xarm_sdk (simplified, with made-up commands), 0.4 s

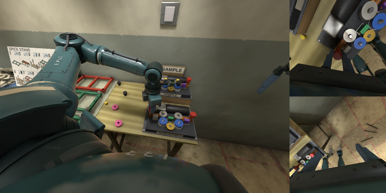R 546 -194 263, 0 0 -100, 0 -100 0, 110. L 374 202 92, 0 0 -100, -67 -75 0, 28. Base. Camera 96 48 481, 59 42 -69, 58 -81 0
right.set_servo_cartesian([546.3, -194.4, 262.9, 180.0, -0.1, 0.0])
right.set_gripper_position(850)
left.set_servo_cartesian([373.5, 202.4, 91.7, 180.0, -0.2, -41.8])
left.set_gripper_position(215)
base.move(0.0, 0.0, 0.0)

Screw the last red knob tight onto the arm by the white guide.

right.set_servo_cartesian([546.4, -194.4, 262.9, 180.0, -0.1, 0.0])
left.set_servo_cartesian([373.6, 202.3, 91.7, 180.1, 0.3, -42.8])
left.set_gripper_position(331)
